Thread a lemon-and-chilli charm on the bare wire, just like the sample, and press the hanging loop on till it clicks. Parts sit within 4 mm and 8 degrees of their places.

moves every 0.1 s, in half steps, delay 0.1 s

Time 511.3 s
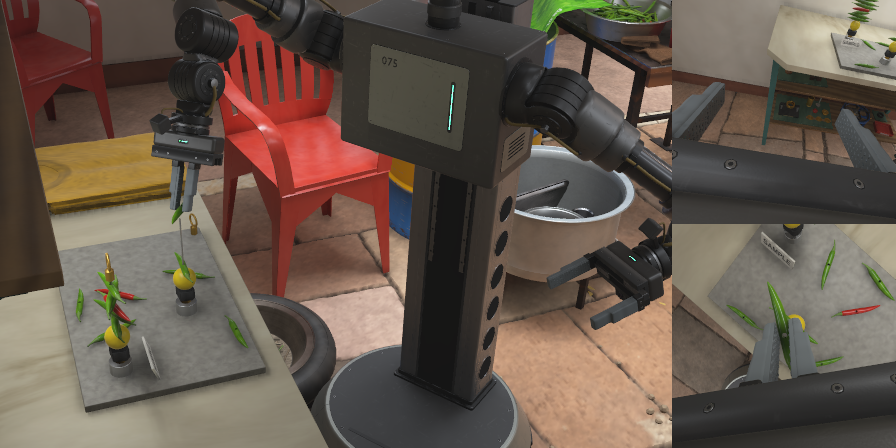C532 R437704593489591459403500524011e426620677 L594713542411530464464505593110e681720615

R503502533500462500500
R504502527500466500500e472522537
R504502518500472500500
R504502511501476498500
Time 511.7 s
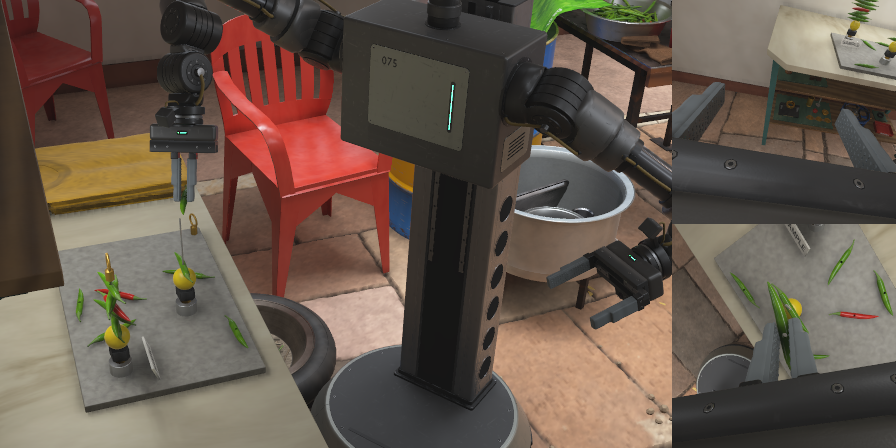C532 R437704600501591458400499497011e420622687 L593713542411530464464505593110e681721615

R504500502501482498500
R503500499500488500500
R501500498500494500500
R500500500
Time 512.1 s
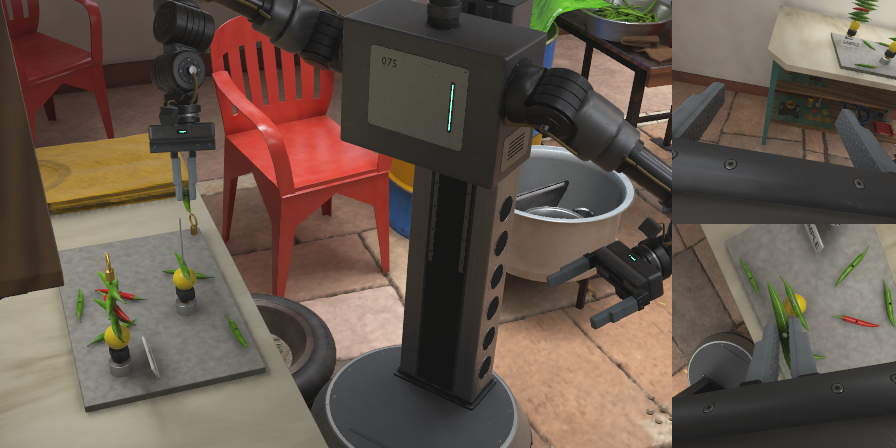C532 R438704602507591459401500484011e418624689 L593713542411530464464505593110e681721615

hold
hold
R499500493
R496500485
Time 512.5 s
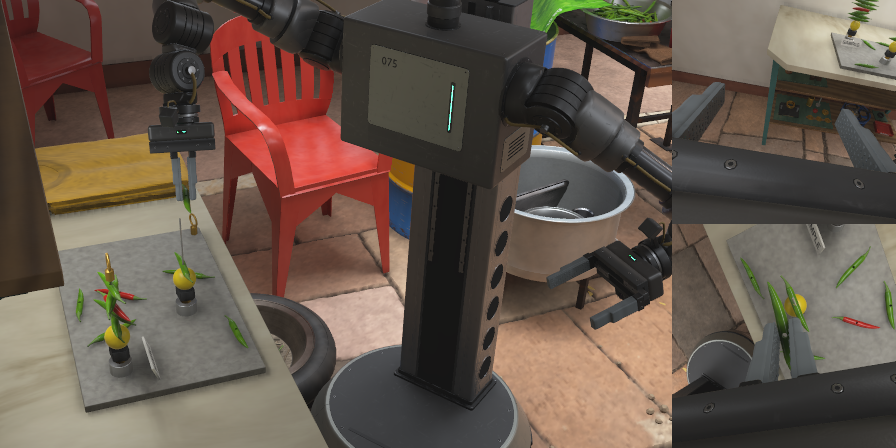C532 R438704601507591459401500483011e418625689 L593713542411530464464505593110e681721615

R496502478
R494504472
R493504470
R494504472499502502500
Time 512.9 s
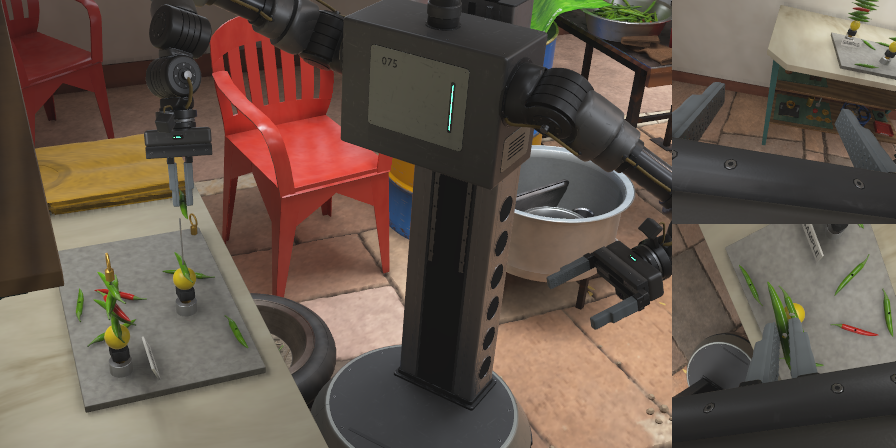C532 R437705597508591459401500483011e419625685 L593713542411530464464505593110e681721615

R495504479
R497506487
R499506493
R499508497
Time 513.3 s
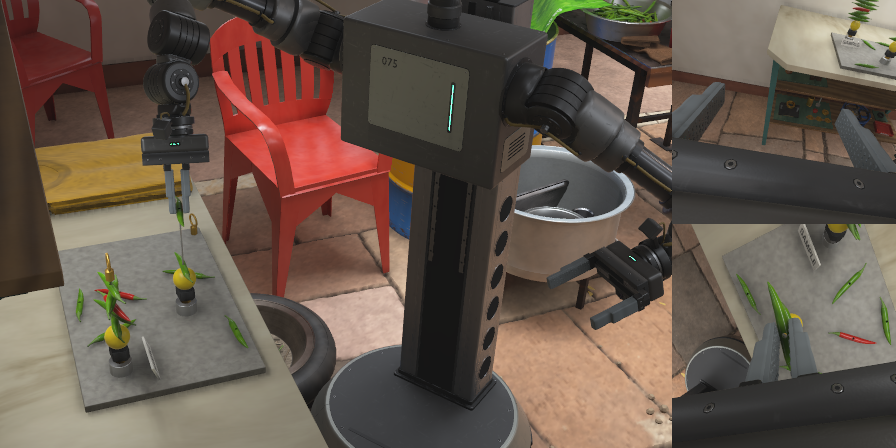C532 R436706593506591459401500484011e420626681 L593713542411530464464505593110e681721615

R498508499
R499508502
R499508502
R500508500
